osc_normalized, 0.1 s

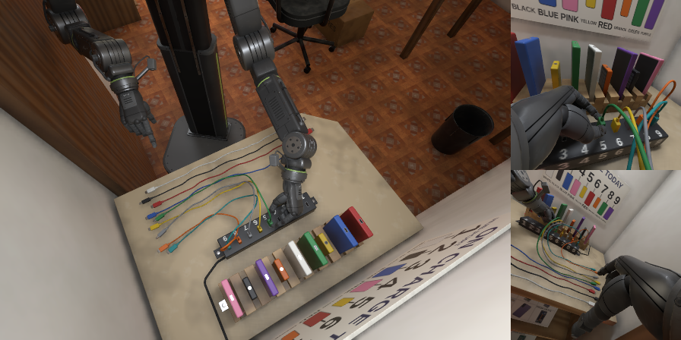R 407 80 142, 18 24 -95, 88 39 26, 60, tips 13 -11 103, 13 88 104, 5 36 63, -9 33 56, -18 33 50. L 573 426 69, 50 -56 -66, -74 -67 1, 4, tips 11 -28 104, 13 -52 106, 5 -37 55, -9 -35 49, -18 -34 45. Base. Camera 763 405 759, -42 -6 -90, -16 99 1

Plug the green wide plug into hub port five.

[0.000, 0.000, 0.000, 0.000, 0.000, 0.000, -0.50, 0.000, 0.000, 0.000, 0.000, 0.000, 0.000, 0.000, 0.000, 0.000, 0.000, 0.000, 0.000, 0.000, 0.000, 0.000, 0.001, 0.003, -0.003, 0.000, 0.000, 0.000, 1.00, -0.001, -0.008, -0.004, 0.000, 0.009, -0.003, 0.000, 0.001, -0.008, 0.001, -0.003, -0.006, 0.000, 0.000, 0.000, 0.000, 0.000, 0.000]
